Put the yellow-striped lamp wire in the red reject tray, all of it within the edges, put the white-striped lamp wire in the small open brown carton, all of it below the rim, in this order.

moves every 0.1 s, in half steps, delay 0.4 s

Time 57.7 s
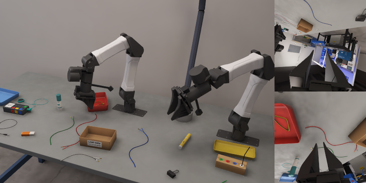C526 R438690579480598492540501408019 L533657510414546478525500403040

R494500366509498491500
R495500368511496490503
R497502371511496490500
R499502375511494487500
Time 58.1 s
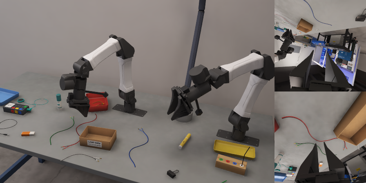C526 R434689558482598492543501410022 L533657510414546478525500403040

R500502372511494487500
R497506371509494486500
R491514365506492490500
R488528367503494492500
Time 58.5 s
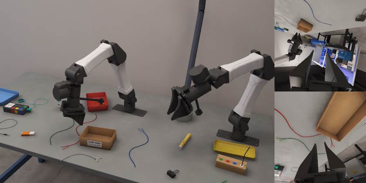C526 R431689539485599492547501412025 L533657510414546478525500403040

R493550386503496492500
R500568412505498493500
R509566452
hold
